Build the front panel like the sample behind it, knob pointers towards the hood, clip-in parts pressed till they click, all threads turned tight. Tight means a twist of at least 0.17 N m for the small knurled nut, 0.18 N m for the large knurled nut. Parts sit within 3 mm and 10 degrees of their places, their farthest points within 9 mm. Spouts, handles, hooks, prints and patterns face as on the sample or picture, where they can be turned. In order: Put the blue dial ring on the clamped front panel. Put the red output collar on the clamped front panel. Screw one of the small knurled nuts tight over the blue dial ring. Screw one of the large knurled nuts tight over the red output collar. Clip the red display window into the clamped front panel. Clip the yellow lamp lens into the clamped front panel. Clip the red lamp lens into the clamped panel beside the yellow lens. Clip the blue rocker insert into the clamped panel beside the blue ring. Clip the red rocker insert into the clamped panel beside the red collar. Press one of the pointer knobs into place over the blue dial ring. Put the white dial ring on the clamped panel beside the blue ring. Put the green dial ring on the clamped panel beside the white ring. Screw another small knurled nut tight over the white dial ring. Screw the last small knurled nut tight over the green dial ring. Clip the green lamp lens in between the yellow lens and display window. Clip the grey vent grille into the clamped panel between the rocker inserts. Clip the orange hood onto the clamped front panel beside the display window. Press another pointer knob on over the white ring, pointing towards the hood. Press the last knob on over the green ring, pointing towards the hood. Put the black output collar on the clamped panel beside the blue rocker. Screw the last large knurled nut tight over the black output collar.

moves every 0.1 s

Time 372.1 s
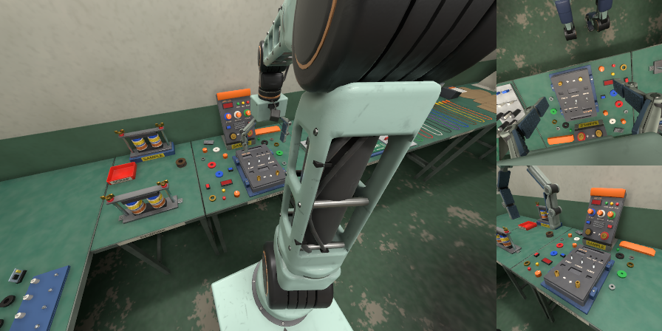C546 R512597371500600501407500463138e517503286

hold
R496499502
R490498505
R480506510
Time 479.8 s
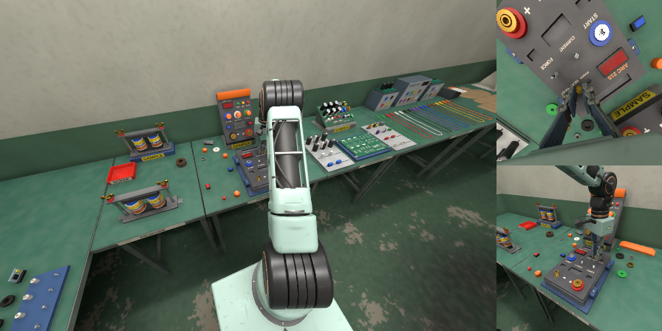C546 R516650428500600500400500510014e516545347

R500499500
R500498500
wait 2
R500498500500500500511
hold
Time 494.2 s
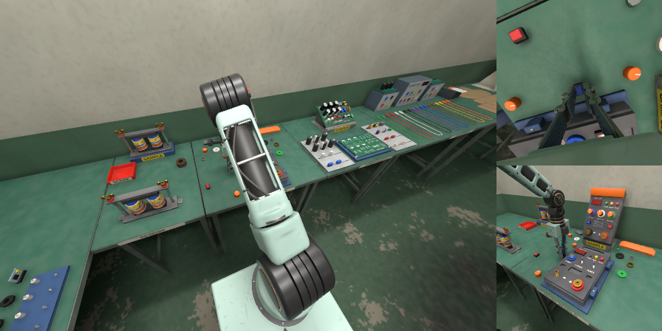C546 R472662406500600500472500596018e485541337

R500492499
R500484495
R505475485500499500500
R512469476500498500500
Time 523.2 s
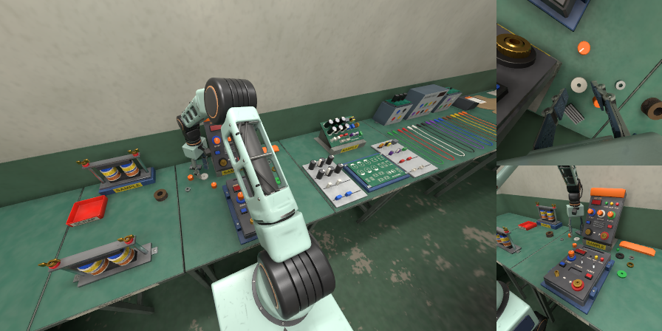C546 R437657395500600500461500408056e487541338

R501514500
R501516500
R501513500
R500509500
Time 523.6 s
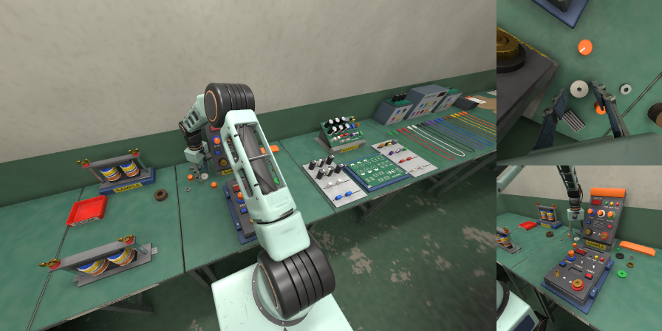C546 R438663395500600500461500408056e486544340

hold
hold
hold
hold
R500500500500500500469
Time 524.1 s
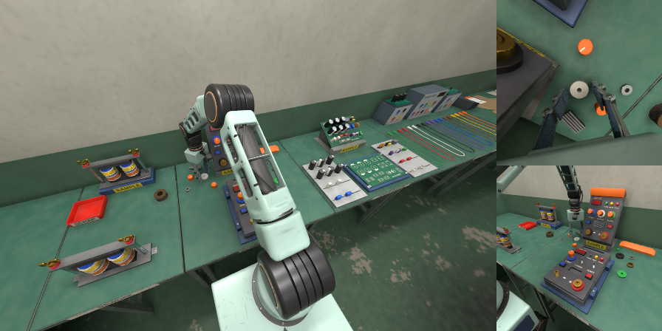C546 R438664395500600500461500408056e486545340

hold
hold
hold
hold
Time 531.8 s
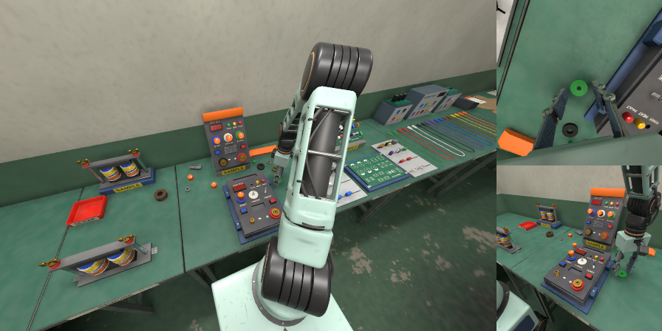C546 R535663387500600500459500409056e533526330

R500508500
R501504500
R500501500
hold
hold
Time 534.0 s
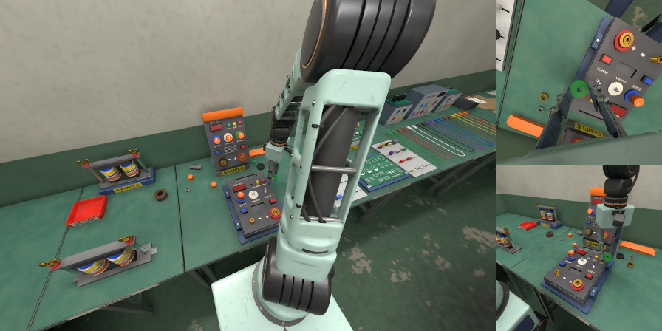C546 R522637369500600501450501413039e523508304

R478500471499503500500
R487508483499502500500
R495511494
R499508499
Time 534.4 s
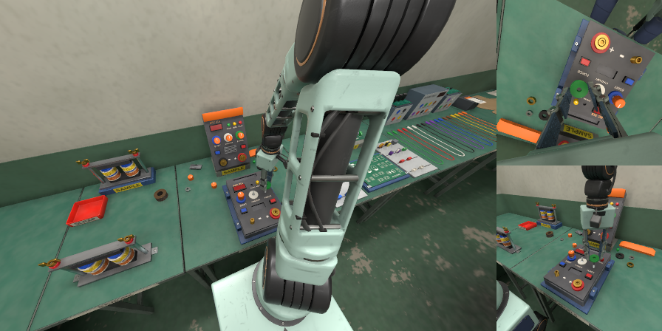C546 R516639361500600500448500415039e521506300

hold
hold
hold
hold
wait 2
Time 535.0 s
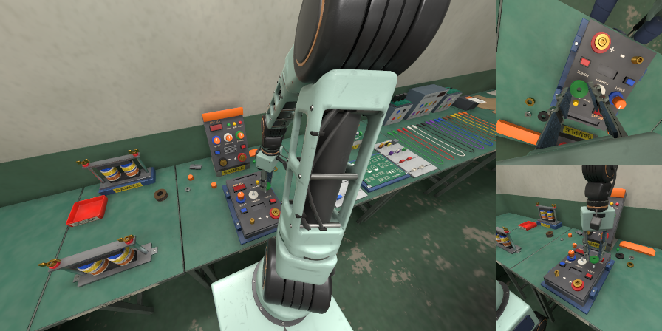C546 R516640361500600500448500415039e521507301

R500503501
R500506501
R500508501
R500508500
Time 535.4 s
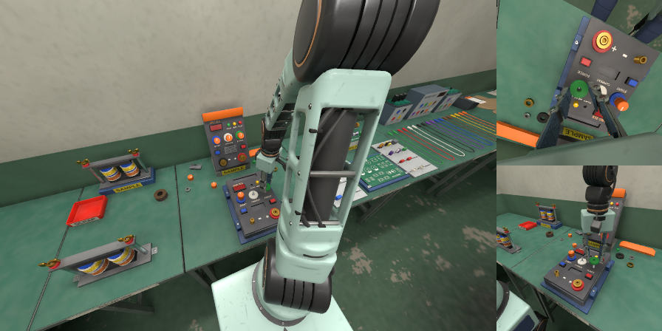C546 R516642361500600500448500415039e521507303

R500509500
R500510500
R500512499
R500512499
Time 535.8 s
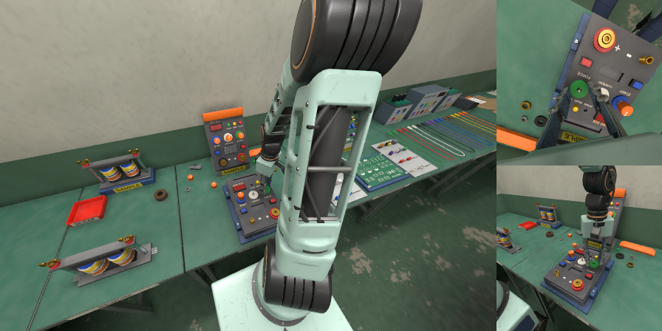C546 R516647361500600500448500415039e521509306

R500511500
R500509500
R500505500
hold
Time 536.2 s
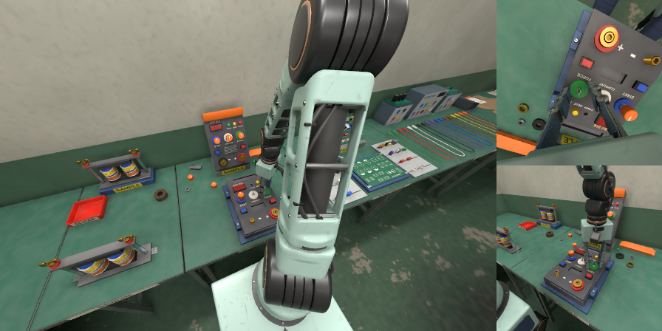C546 R516650361500600500448500415039e521510309

R500501500
hold
R500501500500500500511
hold
R500500500
hold
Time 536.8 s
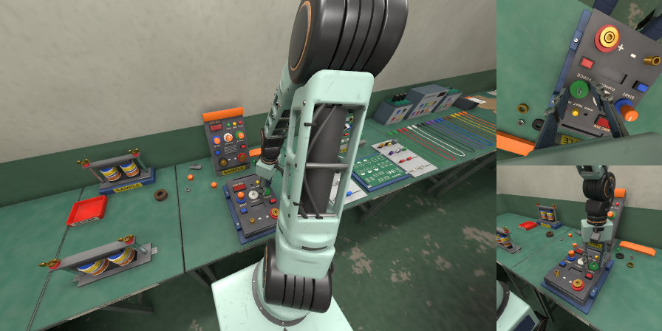C546 R516650361500600500448500415051e521510309

hold
hold
R500493501500499500500
R501484503500497500500
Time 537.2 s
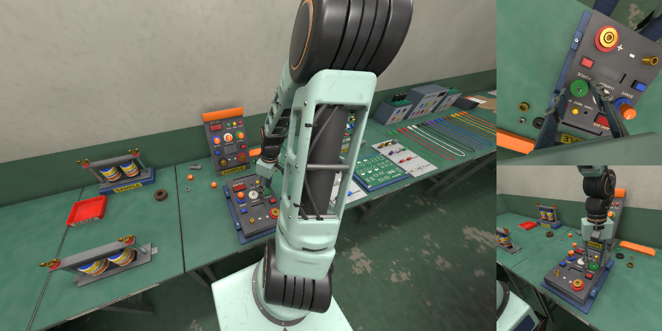C546 R516648361500600500449500414051e521510308

R502475509500491500500
R504471518500485500500
R505477528500482501500
R506487535500482501488
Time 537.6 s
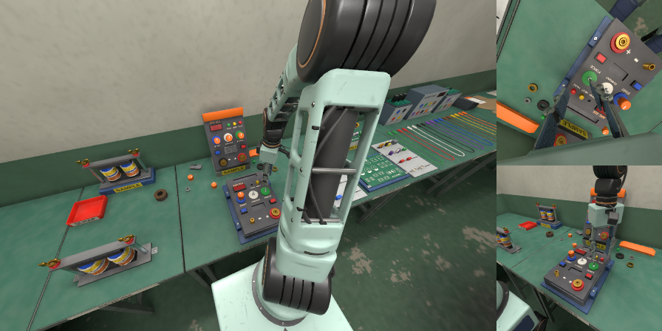C546 R518637371500600500469500405051e523508305

R507495538500482500500
R507500539500483500500
R507504539500483500500
R507507539501482500500e514519528
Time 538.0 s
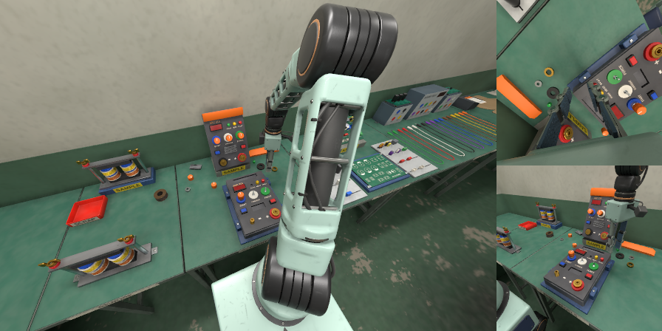C546 R521637388500600499496499400039e527515317

R507509539501482500500
R508511538501483500500
R506513537501483500500
R506514536501482500500
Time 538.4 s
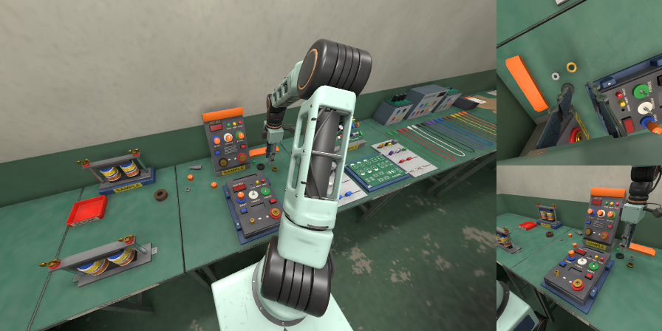C546 R524642405500600499523499403039e532526330

R507517536501482501500
R507520535501483501500
R505522530501484500500
R504522524501485500500
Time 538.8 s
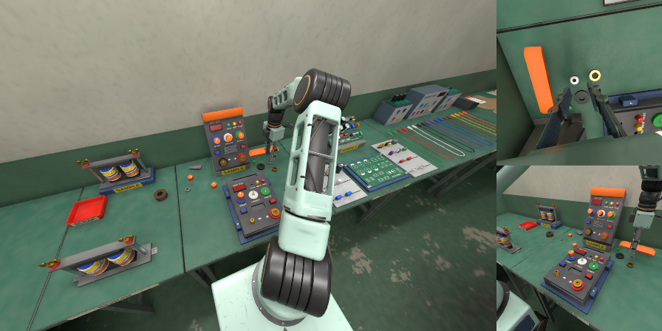C546 R527651419500600499548499412039e536540341

R502518514501490500500
R501513505501496500500
R500506501
R500502500501500500500
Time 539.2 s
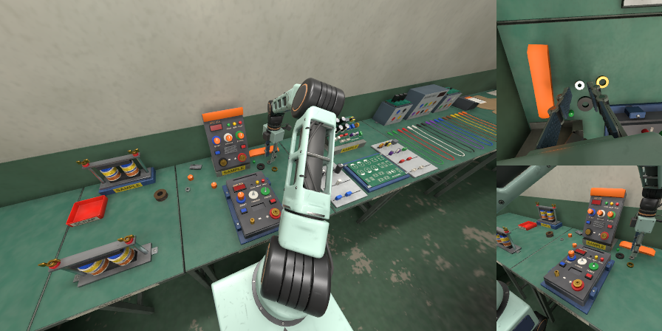C546 R527656422500600499553500415039e536546345

hold
hold
hold
R500504500
R500509500
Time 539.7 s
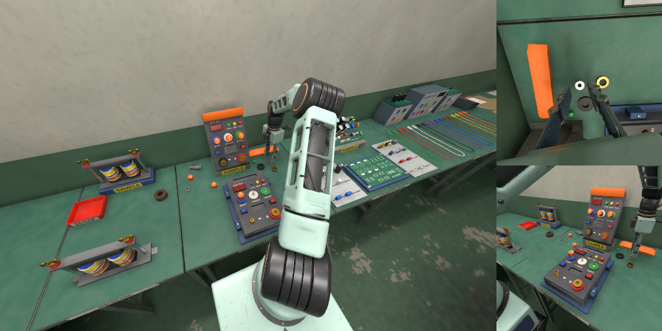C546 R527656422500600500553500415039e537546345

R500514499
R500516499
R500514499
R500509500
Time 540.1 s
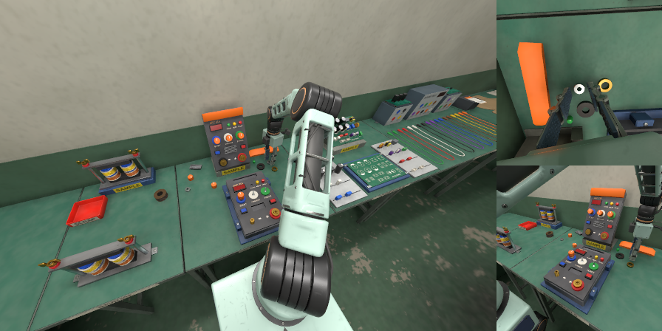C546 R527663421500600500553500415039e537549347

hold
hold
hold
R500500500
R500500500500500500471
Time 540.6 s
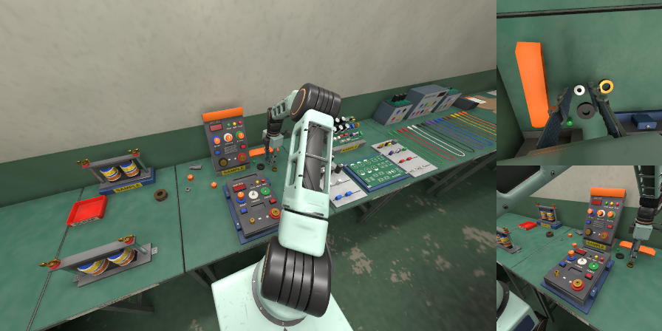C546 R527664421500600500553500415039e537549347

hold
hold
hold
hold
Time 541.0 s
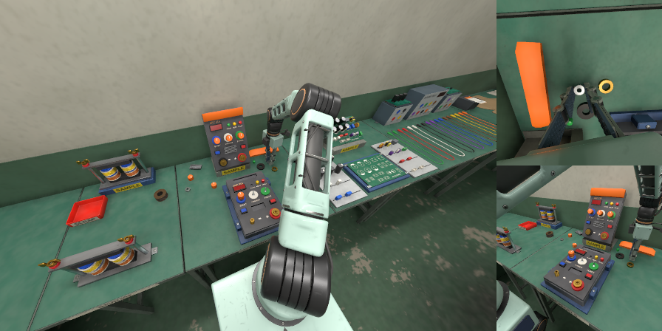C546 R527664421500600500553500415023e537549347

hold
R500499500
R500493499500499500500
R499485497500497500500
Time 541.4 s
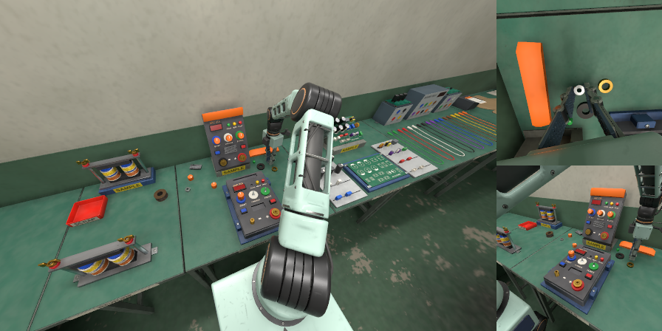C546 R527663421500600500554500416023e537548346

R495479488500491500500
R492476479500486500500
R490477473500483500500
R489481470499482500500
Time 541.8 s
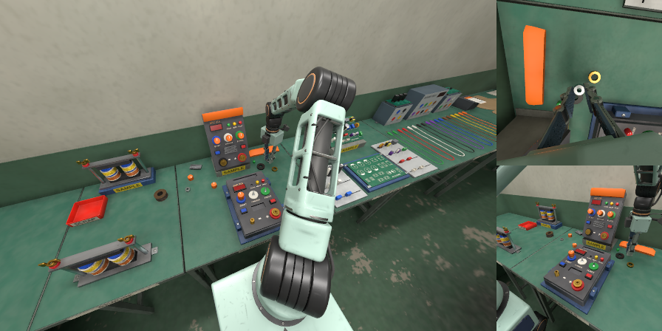C546 R524653413500600501569500428023e537537339

R488483468499483500500
R488484468499483501500
R488485467499482501500
R488487467499483500500
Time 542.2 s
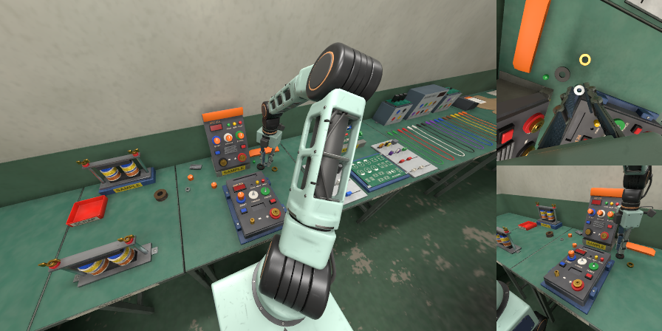C546 R519646399500600500586500449023e538526329

R487487466500483500500
R487487467500482500500
R488488466499482500500
R487490466499483501500
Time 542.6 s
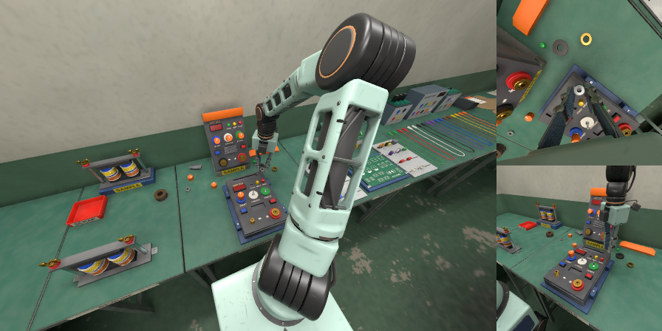C546 R513641384501600501597500474023e536517318

R487491466499483501500
R487491465499483500500
R487492465499483500500
R487495465499482500500
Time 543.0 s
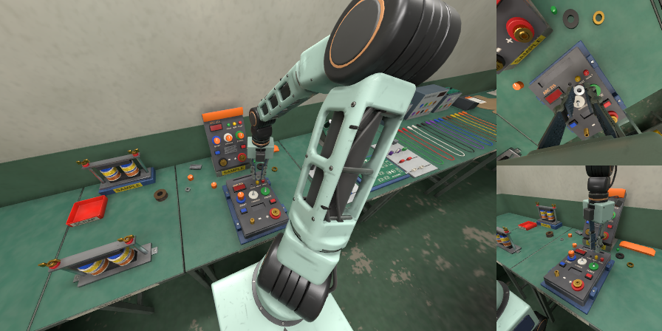C546 R508637370500600501600500497023e533510306

R488500467499483501500
R489504472499485501500
R493508482499490500500
R497509493500496500500
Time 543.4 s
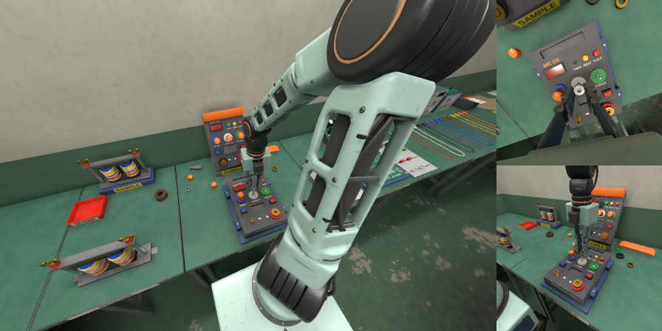C546 R503638356500600500598500522023e531507300

R499506499
hold
hold
R500500500
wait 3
R500503500
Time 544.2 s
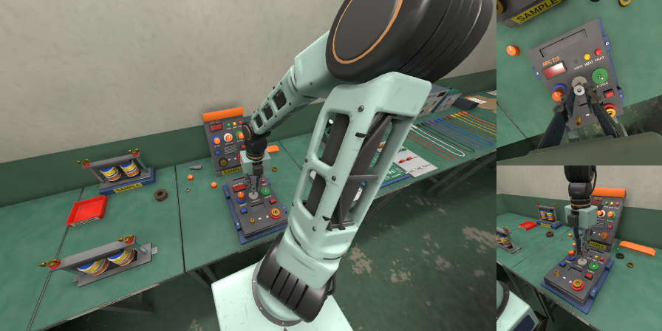C546 R502640356500600500597500523023e531508301

R501505500
R501507501
R500508501
R500509500
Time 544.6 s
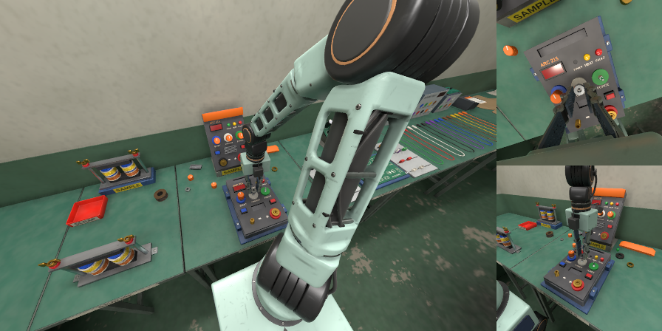C546 R503642356500600500597500523023e532509304

R500509499
R500509500
R500508500
R500505500
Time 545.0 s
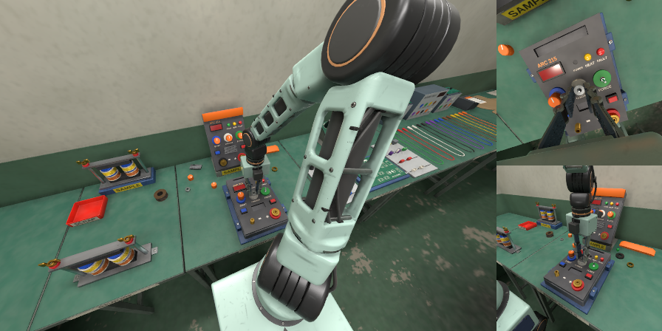C546 R503647356500600499597500523023e533511307

hold
hold
R500502500500517500500
R500502500500536499500
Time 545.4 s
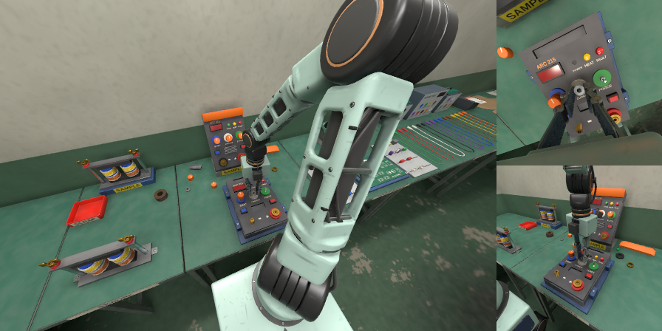C546 R502647356500600500599500513023e532510307

R500502500500547499500
R500502500500553499500
R500502500500555499500
R501502500500555499500
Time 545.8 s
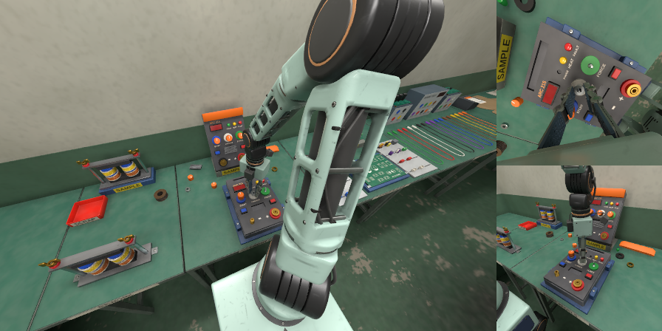C546 R502647356500600501581500442023e526509306

R501502500499556499500
R501502500499556499500
R501502500500556499500
R501502500500555499500
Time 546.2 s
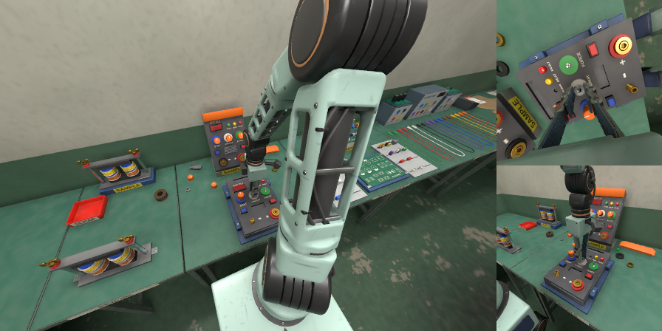C546 R502647356500600501521501402023e520508305

R501502500499555499500
R501502500500556499500
R501502500500556499500
R501502500500555500500
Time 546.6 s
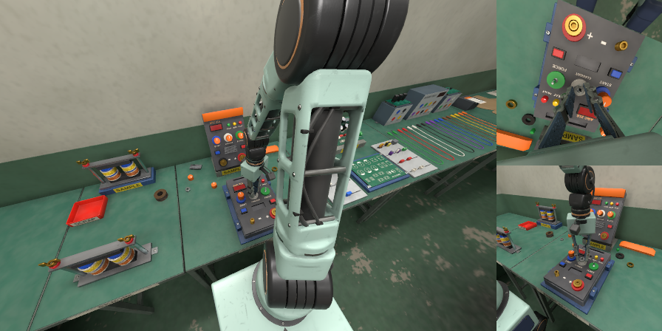C546 R502647356500600500433500425023e516508304

R501502500500555500500
R501502500500555499500
R501502500500555499500
R501502500500555499500
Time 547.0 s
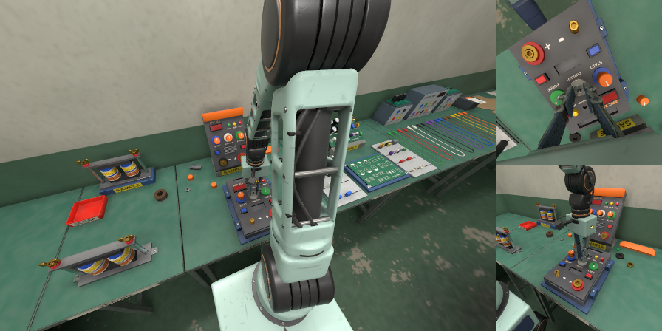C546 R502647356500600501400500498023e512508303

R501502500500556499500
R502502500500555499500
R502502500500554499500
R502502500499555499500
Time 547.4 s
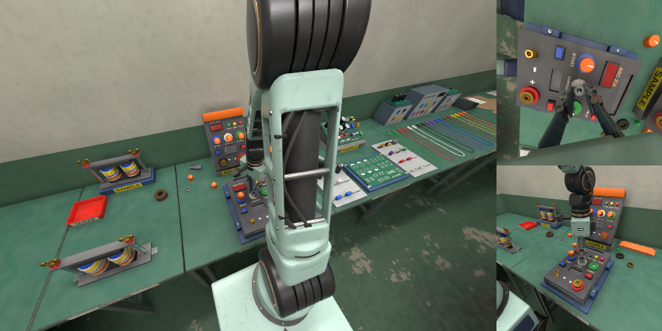C546 R502647356500600501424499565023e508508303

R502502500499556499500
R502502500500555499500e493502501
R502502500500555499500
R502502500500556499500
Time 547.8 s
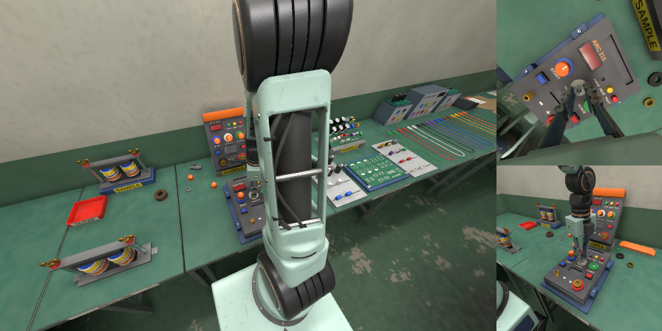C546 R502647356499600501507500600023e504508302

R502502500500556499500
R502502500500556499500
R502502500500556499500
R502502500500554499500
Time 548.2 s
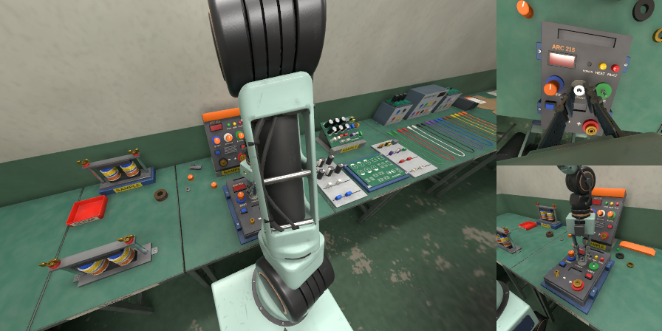C546 R502647356499600501572500569023e499509301

R502502500500549499500
R502502500500543499500
R502501500500525499500
hold
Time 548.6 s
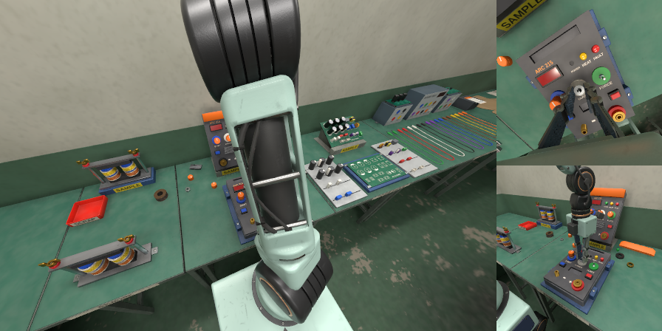C546 R502647356499600501600501508023e495509301

R502501500499502499500
hold
hold
R502501500500498499511
